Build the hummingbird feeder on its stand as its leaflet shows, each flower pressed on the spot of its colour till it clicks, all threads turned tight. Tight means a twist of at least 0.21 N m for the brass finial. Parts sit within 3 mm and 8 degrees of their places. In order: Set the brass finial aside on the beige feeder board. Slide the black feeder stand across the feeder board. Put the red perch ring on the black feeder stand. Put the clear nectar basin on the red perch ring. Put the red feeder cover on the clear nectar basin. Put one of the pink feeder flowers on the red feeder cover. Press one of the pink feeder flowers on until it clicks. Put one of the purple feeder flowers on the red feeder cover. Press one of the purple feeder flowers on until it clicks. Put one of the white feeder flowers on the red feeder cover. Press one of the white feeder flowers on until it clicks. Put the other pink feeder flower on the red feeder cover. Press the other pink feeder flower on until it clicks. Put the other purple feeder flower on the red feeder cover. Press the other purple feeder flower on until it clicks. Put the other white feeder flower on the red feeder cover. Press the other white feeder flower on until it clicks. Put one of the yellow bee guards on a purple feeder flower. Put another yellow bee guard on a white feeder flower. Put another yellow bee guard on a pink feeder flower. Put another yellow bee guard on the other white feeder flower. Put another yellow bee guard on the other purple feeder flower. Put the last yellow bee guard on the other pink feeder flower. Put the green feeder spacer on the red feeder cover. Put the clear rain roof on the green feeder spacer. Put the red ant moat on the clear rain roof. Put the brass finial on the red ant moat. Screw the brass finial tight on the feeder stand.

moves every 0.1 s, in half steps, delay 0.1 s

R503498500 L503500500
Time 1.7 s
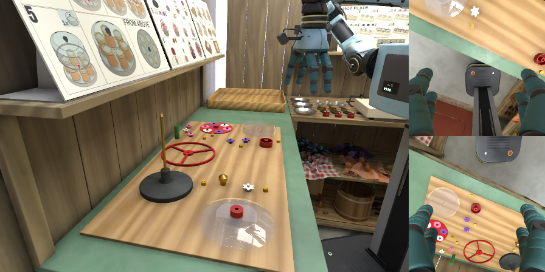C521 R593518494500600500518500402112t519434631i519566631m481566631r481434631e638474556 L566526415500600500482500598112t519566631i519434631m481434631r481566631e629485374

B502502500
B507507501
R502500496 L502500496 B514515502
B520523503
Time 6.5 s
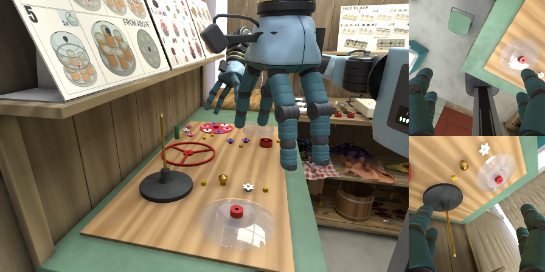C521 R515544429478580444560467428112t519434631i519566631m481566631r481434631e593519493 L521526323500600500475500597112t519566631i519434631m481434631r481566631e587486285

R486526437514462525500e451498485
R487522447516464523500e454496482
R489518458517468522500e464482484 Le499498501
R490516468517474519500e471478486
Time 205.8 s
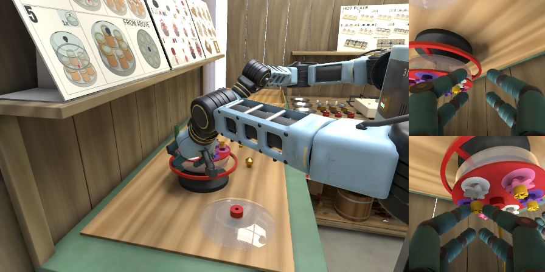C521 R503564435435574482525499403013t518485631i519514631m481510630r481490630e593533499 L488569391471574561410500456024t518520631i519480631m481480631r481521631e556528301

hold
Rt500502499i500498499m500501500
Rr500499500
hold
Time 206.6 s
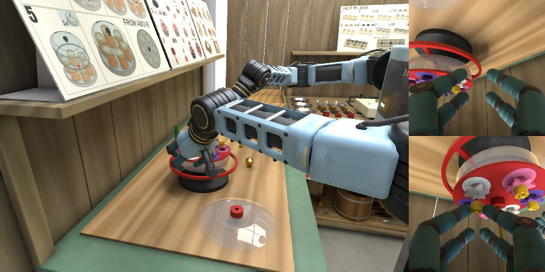C521 R503564436435574483525499403013t518485631i519515631m481512630r481489630e593533499 L488569391471574561410500456024t518520631i519480631m481480631r481521631e556528301

R506520500t500502499m500499500r500501500
R507516496i500498499m500501500r500499500
R516510488
R524504481
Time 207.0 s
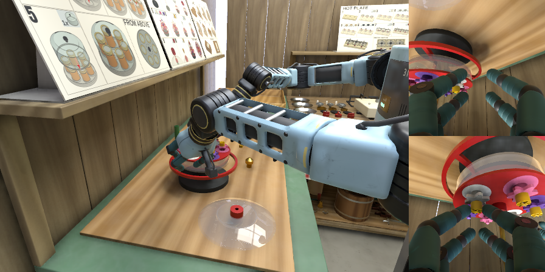C521 R504567436435574485522499402013t518485631i519514631m481510630r481490630e593534499 L488569391471574561410500456024t518520631i519480631m481480631r481521631e556528301

R527500476t500501500i500498500
R526500472r500499500
R522500467t500502500i500497500r500501500
R517500466r500500501
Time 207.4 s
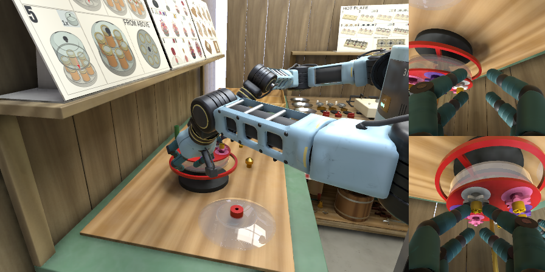C521 R507567433435574485522499402013t518485631i519515631m481511631r481489630e593535498 L488569391471574561410500456024t518520631i519480631m481480631r481521631e556528301

R515498465t500502499i500498499
R512500465r500499500
R508500464
R504500472m500501500
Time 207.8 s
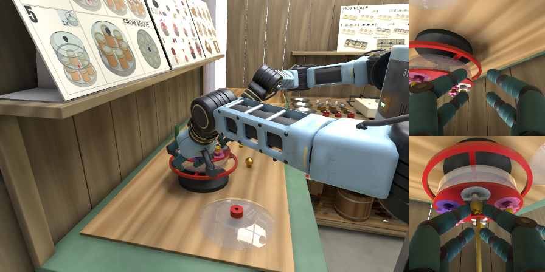C521 R509567427435574485522499402013t518485631i519514632m481511631r481489631e591536496 L488569391471574561410500456024t518520631i519480631m481480631r481521631e556528301

R502498482t500501500
Ri500499500
Rt500501500i500499500m500499500
Rt500498500i500502500m500502500r500498500
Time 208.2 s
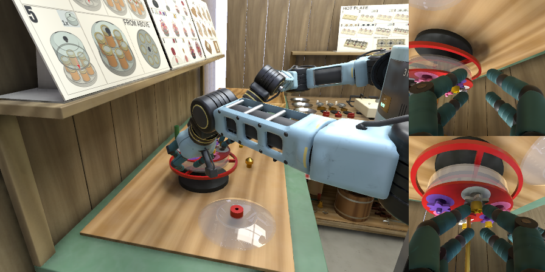C521 R510567423435574485522500402013t518485631i519515631m481512631r481488631e589536494 L488569391471574561410500456024t518520631i519480631m481480631r481521631e556528301

R503500500t500495500i500504500m500504500r500495500
Rt500493500i500506500m500508500r500492500
hold
Rt500499500
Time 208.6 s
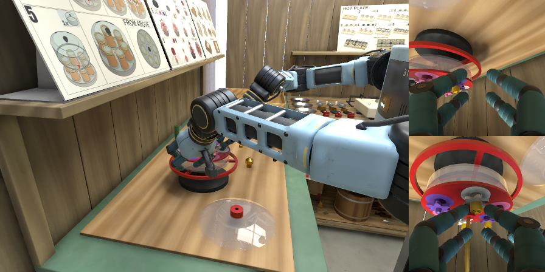C521 R510568423435574485522499402021t518481631i519518631m481515631r481484631e589536494 L488569391471574561410500456024t518520631i519480631m481480631r481521631e556528301

Ri500501500
hold
Rm500501500r500499500
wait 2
R507476502
R515452502
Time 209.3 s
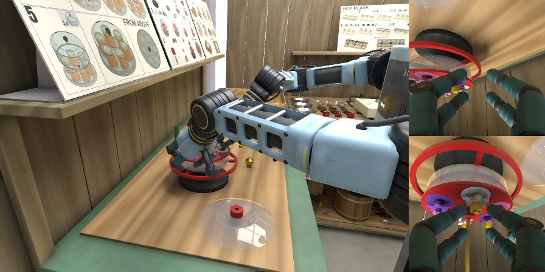C521 R510568423435574485522499402025t518480631i519521632m481520631r481480631e589536494 L488569391471574561410500456024t518520631i519480631m481480631r481521631e556528301

R531434507e504470513
R549434512e512470522
R570448518e525474537
R583468520
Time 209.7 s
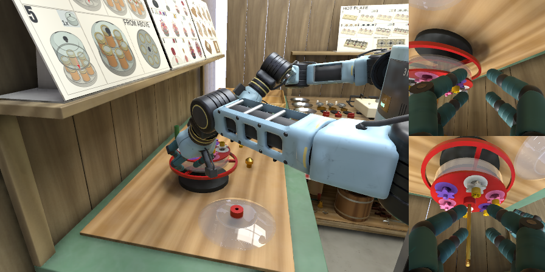C521 R514559423435574485522499402025t518480631i519521632m481520631r481480631e590532496 L488569391471574561410500456024t518520631i519480631m481480631r481521631e556528301

R576480518
R560486513
R536490508
R520494504
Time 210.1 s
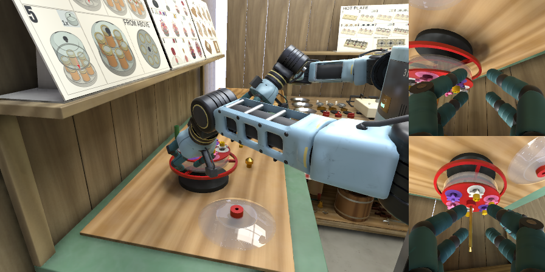C521 R527554426434574485522499402025t518480631i519521632m481520631r481480631e595530502 L488569391471574561410500456024t518520631i519480631m481480631r481521631e556528301

hold
hold
hold
hold
B500498508
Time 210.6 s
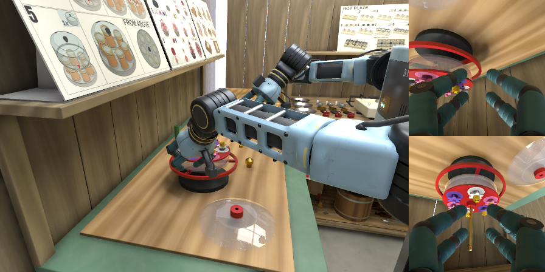C521 R528553427435574485522499402025t518480631i519521632m481520631r481480631e595530502 L488569391471574561410500456024t518520631i519480631m481480631r481521631e556528301

B499495522
B498492537
B497489550
B496486561
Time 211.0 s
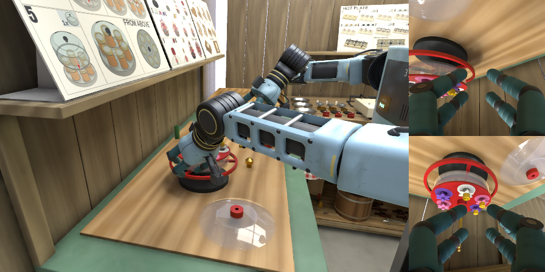C521 R527554421436574481528499404025t518480631i519521632m481520631r481480631e590530501 L489569383467574559413500451024t518520631i519480631m481480631r481521631e562528298

B496484569
B496483573
B497483573
B497484569
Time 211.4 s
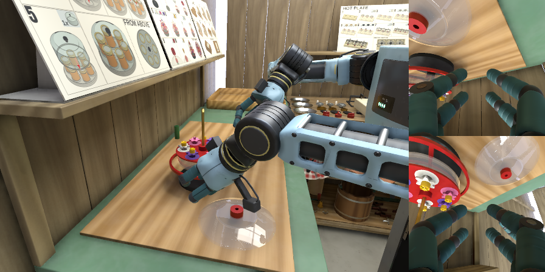C521 R526553404441574469546499411025t518480631i519521632m481520631r481480631e572530494 L496569359456574551424500435024t518520631i519480631m481480631r481521631e585528289

B497486562
B497489552
B498492539
B498495523
